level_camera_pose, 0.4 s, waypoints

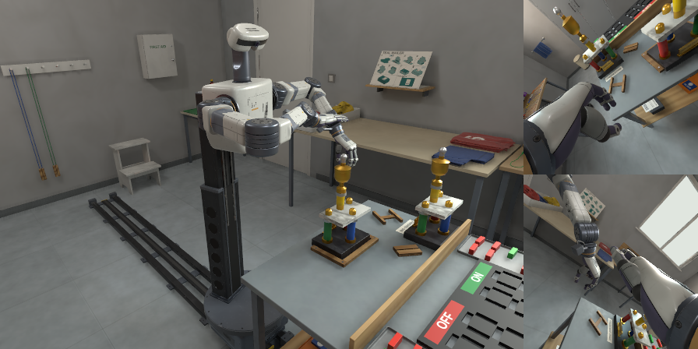R 257 395 1340, 34 89 32, 65 -47 60, 30, tips 56 104 74, 27 143 97, 4 154 102, -18 145 97, -40 123 85. L 372 573 1474, 0 100 0, -68 0 73, 35, tips 15 -22 124, 24 -72 125, 6 -72 126, -10 -40 66, -21 -39 60. Base. Camera 775, -1 38 92, 100 3 0
R564599585534589532565453560030t500500500i500500500m500500500r500500500l500500500 L593643618500600500432500573035t500500500i500500500m500500500r500500500l500500500 B500500500

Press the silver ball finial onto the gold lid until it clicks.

R563599590534588532565453560030l500500499 L593643618500600500432500573036t500501500l500500499
